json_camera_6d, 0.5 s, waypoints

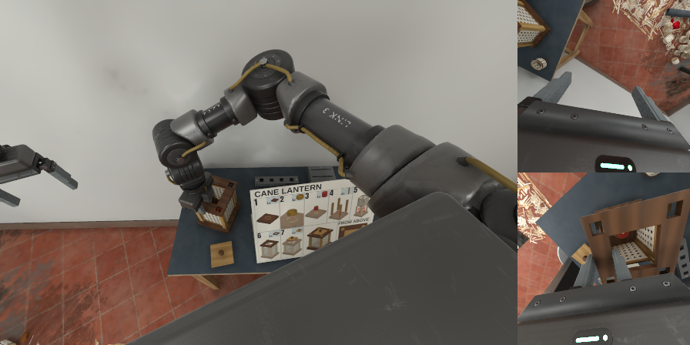R -177 108 652, 0 59 81, 32 -77 56, 31. L -508 46 468, 0 59 81, -92 31 -22, 110. Base. Camera 776, 0 -59 -81
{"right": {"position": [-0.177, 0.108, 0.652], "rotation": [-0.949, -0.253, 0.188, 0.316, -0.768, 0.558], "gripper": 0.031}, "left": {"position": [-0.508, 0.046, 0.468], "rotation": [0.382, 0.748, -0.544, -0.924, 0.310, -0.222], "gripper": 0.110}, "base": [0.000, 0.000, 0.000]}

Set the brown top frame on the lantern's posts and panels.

{"right": {"position": [-0.176, 0.112, 0.658], "rotation": [-0.949, -0.256, 0.186, 0.316, -0.768, 0.557], "gripper": 0.000}, "left": {"position": [-0.507, 0.045, 0.467], "rotation": [0.382, 0.748, -0.543, -0.924, 0.310, -0.223], "gripper": 0.110}, "base": [0.000, 0.000, 0.000]}
